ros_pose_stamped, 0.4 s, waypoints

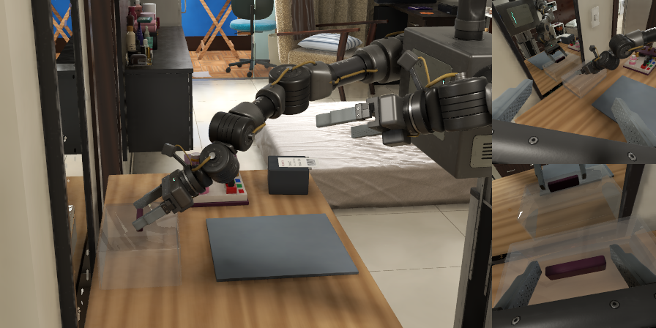R 798 51 953, 85 -3 -53, -4 -100 0, 96. L 461 395 1244, 71 -62 -32, -70 -61 -37, 110. Base. Camera 801 1455 1577, -16 -93 -34, -99 16 1
right_pose: {position: {x: 0.7984, y: 0.0511, z: 0.9534}, orientation: {x: 0.876, y: -0.017, z: 0.483, w: 0.008}}
right_gripper: {position: 0.0956}
left_pose: {position: {x: 0.4606, y: 0.3951, z: 1.2436}, orientation: {x: 0.688, y: -0.434, z: 0.575, w: 0.090}}
left_gripper: {position: 0.1100}
base: {forward: 0.0000, left: 0.0000, turn_left: 0.000}

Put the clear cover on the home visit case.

right_pose: {position: {x: 0.7994, y: 0.0502, z: 0.9461}, orientation: {x: 0.877, y: -0.017, z: 0.481, w: 0.007}}
left_pose: {position: {x: 0.4593, y: 0.3945, z: 1.2445}, orientation: {x: 0.687, y: -0.435, z: 0.575, w: 0.090}}
